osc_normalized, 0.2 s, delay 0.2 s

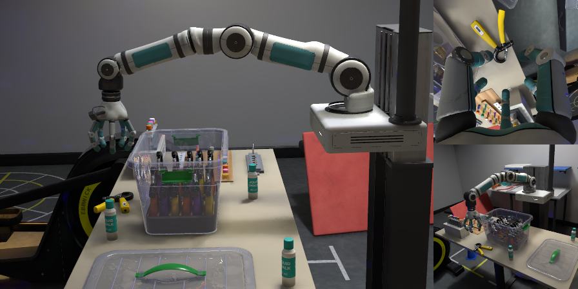R 809 -71 191, 5 0 -100, 17 -99 0, 80, tips 0 -48 147, 46 -15 147, 28 39 147, -28 39 147, -46 -15 147. Base. Camera 449 1919 718, 1 -97 -26, -100 0 -3

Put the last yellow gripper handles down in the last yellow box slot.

[0.003, -0.002, -0.006, 0.000, 0.002, -0.006, -0.02, 0.000, 0.000, 0.000, 0.000, 0.000, 0.000, 0.000, 0.000, 0.000, 0.000, 0.000, 0.000, 0.000, 0.000, 0.000, 0.000, 0.000, 0.000]
